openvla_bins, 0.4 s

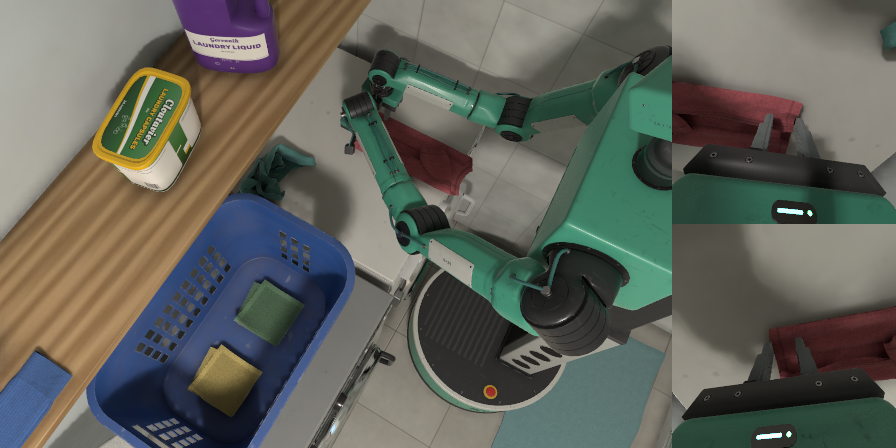R 132 -332 1587, 3 36 93, 85 48 -21, 32. L 80 -249 1553, 10 21 97, -86 -47 19, 31. Base. Camera 1403, -2 -36 -93

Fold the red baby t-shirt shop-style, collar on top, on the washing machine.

127 128 128 128 128 128 75 128 128 128 128 128 128 72 128 128 128
